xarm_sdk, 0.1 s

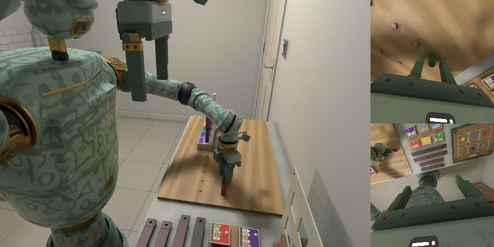R 378 -164 477, 0 0 -100, 0 -100 0, 110. L 511 165 48, 0 0 -100, 51 -86 0, 38. Base. Camera 512 -542 590, -18 88 -43, 98 20 -1
right.set_servo_cartesian([377.6, -164.1, 477.5, -180.0, 0.2, 0.0])
right.set_gripper_position(850)
left.set_servo_cartesian([511.0, 164.6, 47.6, 179.9, -0.2, 30.5])
left.set_gripper_position(295)
base.move(0.0, 0.0, 0.0)

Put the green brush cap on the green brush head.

right.set_servo_cartesian([377.5, -163.7, 477.6, -180.0, 0.2, 0.0])
left.set_servo_cartesian([510.4, 164.4, 39.0, 179.8, -0.2, 30.6])
base.move(0.1, -0.2, 0.0)
